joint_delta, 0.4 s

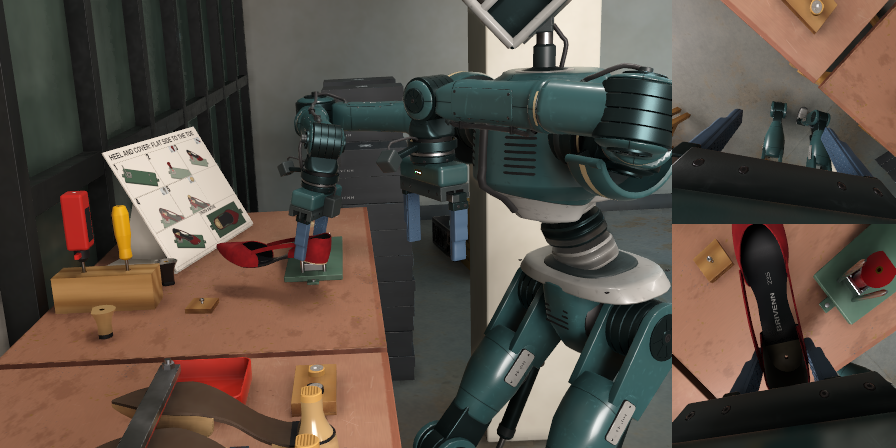R joints 91 50 -93 122 79 -95 -55, 404 -207 102, 14 -17 -98, -80 -60 -1, 53. L joints 110 46 -95 123 -73 91 -104, 354 153 190, -1 0 -100, 0 -100 0, 110. Torso joints 338. Base. Camera 941 1092 503, -40 -88 -25, -90 43 -5

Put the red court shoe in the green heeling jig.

R543636516435590478583491 L505500504497507505498500 T495 B500500500
